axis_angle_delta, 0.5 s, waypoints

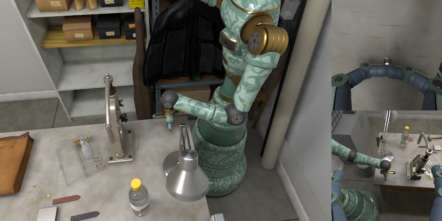R 358 -89 562, 0 87 -50, 100 2 5, 83, tips 0 -50 96, 0 49 97. L 351 151 6, 1 0 -100, -9 -100 0, 0, tips 0 4 83, 0 -3 83. Camera 489 750 832, -13 -64 -76, -98 20 1

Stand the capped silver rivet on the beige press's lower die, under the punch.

right position: 0.0 0.0 0.0; rotation: -0.97 -0.25 -0.03 0.1
left position: 0.1 0.0 0.6; rotation: 0.28 0.84 0.46 0.2; gripper: 0.0; thumb: 0.0 -1.2 -1.1; index: 0.0 2.0 -1.8
